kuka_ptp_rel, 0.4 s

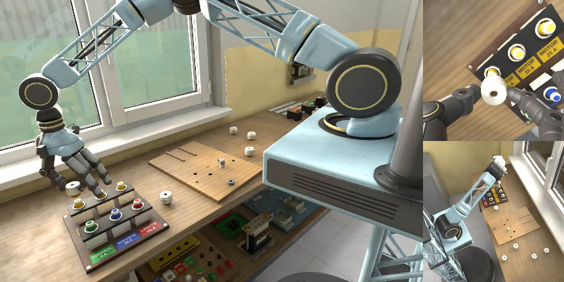R joints -7 59 46 85 -47 56 -148, 687 437 138, -1 0 -100, -83 -55 0, 34, tips 0 -29 176, 30 94 176, 0 28 178, -30 98 175. Torso joints 553. Camera -50 644 544, 60 -69 -41, -77 -64 -5

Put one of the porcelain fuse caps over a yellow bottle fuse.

PTP_REL {A1 -0.19, A2 0.82, A3 -0.44, A4 -0.43, A5 -0.36, A6 -0.45, A7 -0.10}
GRIP(19.3)
